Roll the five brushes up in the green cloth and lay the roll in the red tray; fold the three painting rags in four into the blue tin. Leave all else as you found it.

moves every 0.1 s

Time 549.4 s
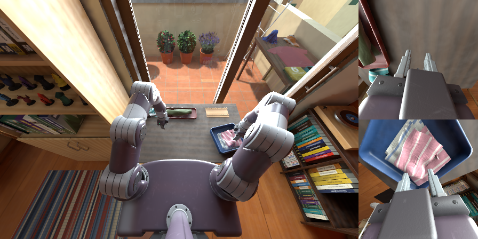C557 R605703347500600499533500595045e586585320 L471708369500600500475500403034e466588339 E500557

R504500496501482500500
R504501496501482500500
R504501496500483500500
R504501496500483500500
R503501496500482500500
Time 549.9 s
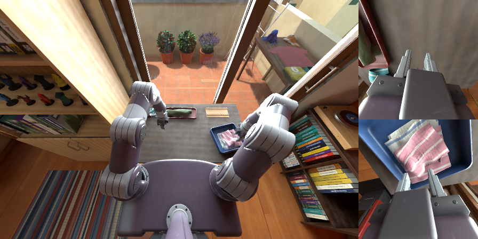C557 R607704345500600500501500600045e588586319 L471708369500600500475500403034e466588339 E500557

R503501496500482500500
R503500496500484500500
R503500496500486500500
R502500497500490500500
R500500498501495499500
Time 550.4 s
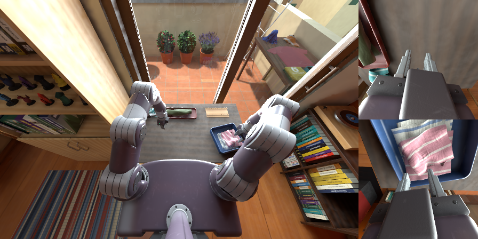C557 R609705344500600500476500597045e589586318 L471708369500600500475500403034e466588339 E500557

R499499498501498499500
hold
hold
hold
R493500501500500500521
R487501502
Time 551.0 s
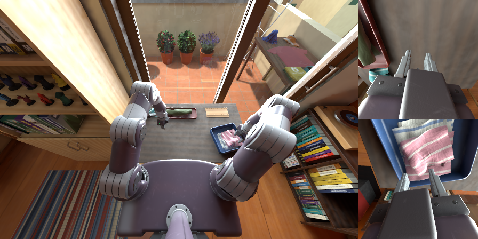C557 R608705344500600500475500597065e589586318 L471708369500600500475500403034e466588339 E500557

R483501502
R483501501
R483501501
R483502501
R484502501
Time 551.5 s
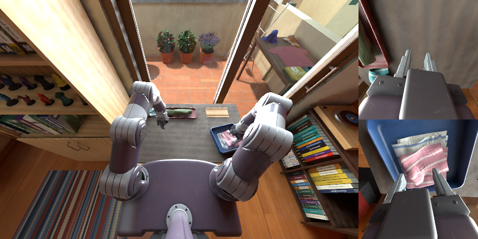C557 R600707345500600500475500597066e584586321 L471708369500600500475500403034e466588339 E500557

R485503501
R486505500
R488507499
R490508499
R491508499
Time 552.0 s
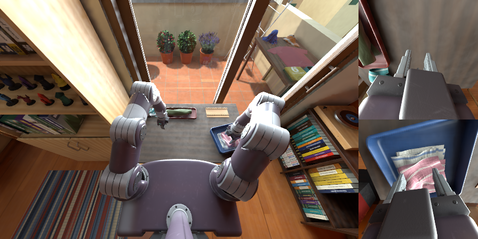C557 R593710346500600500475500597066e581588323 L471708369500600500475500403034e466588339 E500557

R491509499
R492509499
R494508499500500500500
R496507499
R498507499
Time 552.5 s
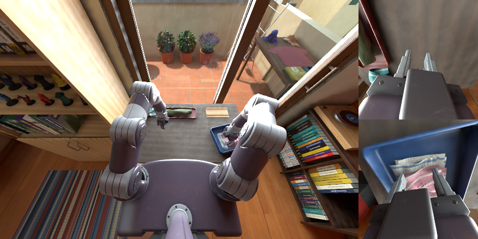C557 R590715346500600500475500597066e579592325 L471708369500600500475500403034e466588339 E500557

R499507499
R500507499
R500506499
R500506499
R499506499
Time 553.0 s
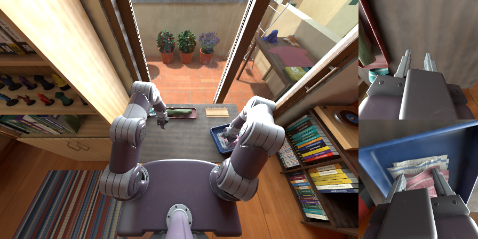C557 R590719346500600500475500597066e580596326 L471708369500600500475500403034e466588339 E500557

hold
R499501499
hold
hold
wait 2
R496500498
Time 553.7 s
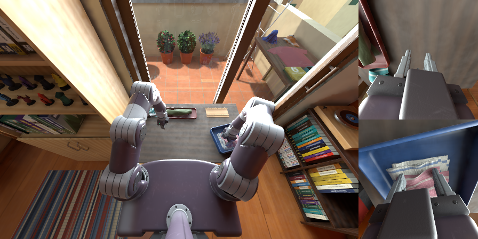C557 R590720346500600500475500597066e580597326 L471708369500600500475500403034e466588339 E500557

R492500497
R490500496
R489500496
R489500496
R490500496
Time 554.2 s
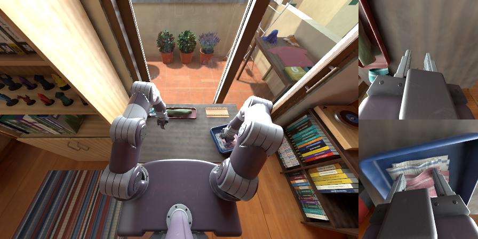C557 R586720345500600501475500597066e577596326 L471708369500600500475500403034e466588339 E500557

R490500496
R490500496
R493500497
hold
hold
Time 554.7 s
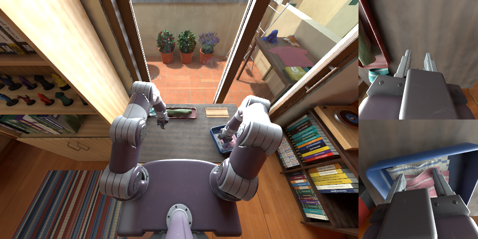C557 R583720344500600500475500597066e575596327 L471708369500600500475500403034e466588339 E500557

hold
R499497498
R499493498
R499491499
R499491499
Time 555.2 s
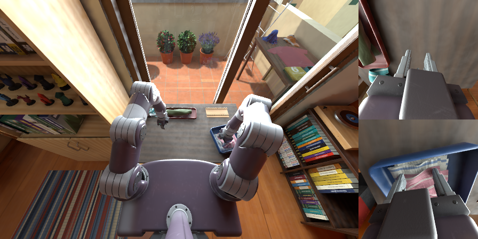C557 R583718344500600500475500597066e575594326 L471708369500600500475500403034e466588339 E500557

R500491499500502500500
R501490500500504500500
R503490501500508500500
R505490501500512500500
R506490501500515500500
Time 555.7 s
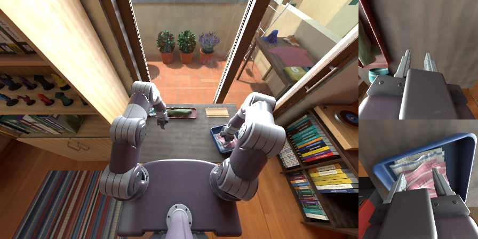C557 R584713344500600500489500599066e576590325 L471708369500600500475500403034e466588339 E500557

R507490502500517500500
R507489502500517500500
R507489502500517500500
R507490502500517500500
R507490502499518500500
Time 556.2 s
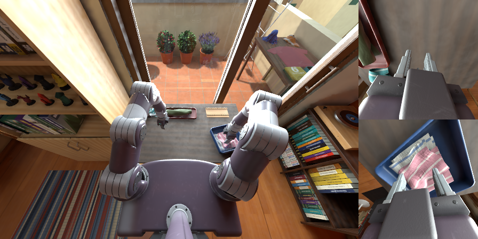C557 R588708346500600500520500598066e577586323 L471708369500600500475500403034e466588339 E500557

R507491502500518500500
R507491503500517499500
R508494503500517499500
R508496504500517500500
R508498504500518500500
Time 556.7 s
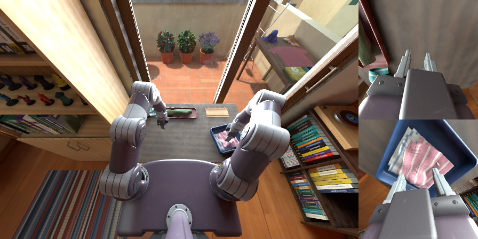C557 R593705348500600500550500586066e579584323 L471708369500600500475500403034e466588339 E500557

R508499505500518500500
R508499506500517500500
R508499505500517500500
R508499505500517500500
R508499505500517500500
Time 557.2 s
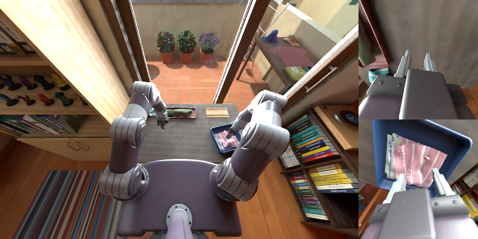C557 R597705351499600500575501566066e582586323 L471708369500600500475500403034e466588339 E500557

R508499504500516499500
R507499504500514499500
R504499503500510500500
R501499501500506500500
hold
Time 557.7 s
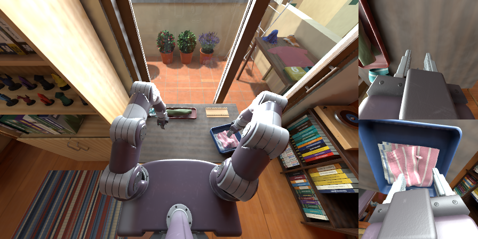C557 R600705353500600499586500550066e583587324 L471708369500600500475500403034e466588339 E500557

hold
hold
hold
R499504500500503500476
R499508500500506500500
R498511499500508500500
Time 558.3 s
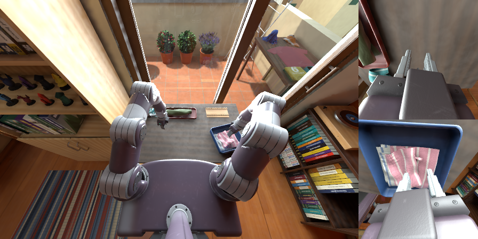C557 R600708353500600499589500546042e583589324 L471708369500600500475500403034e466588339 E500557

R498511498500508500500
R498510499501507500500
R498510499501506500500
R498509499500505499500
R498508499
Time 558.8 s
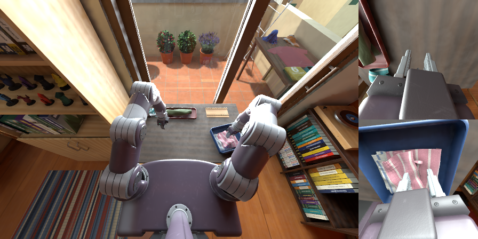C557 R599714353500600499594500535042e583594326 L471708369500600500475500403034e466588339 E500557

R499507499500501500500
R499508499
R499508499
R499507499
R499507499
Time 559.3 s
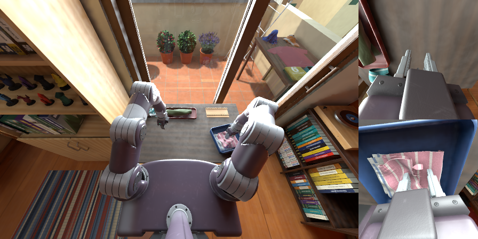C557 R599718353500600499594501535042e584598326 L471708369500600500475500403034e466588339 E500557

R499507499
R499504499
hold
hold
R499498499500500500497
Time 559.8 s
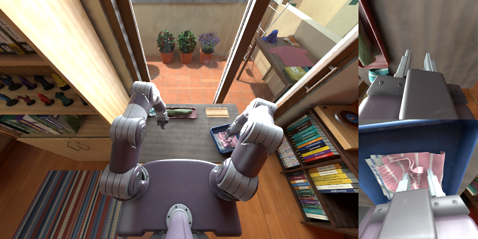C557 R599720353500600500594501535040e584600327 L471708369500600500475500403034e466588339 E500557

R498497499
R497498499500500499497
R497499498
R497499498501500500497
R497499498
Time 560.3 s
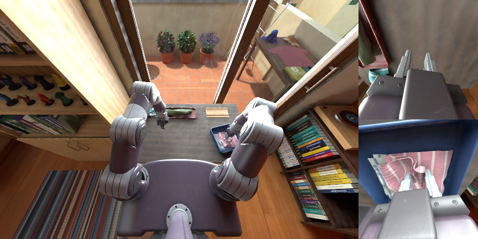C557 R598719353500600500594500535033e584599327 L471708369500600500475500403034e466588339 E500557

R497499498500500500497
R497499498
R497498499500500500497
R497498499
R497499499500500500497
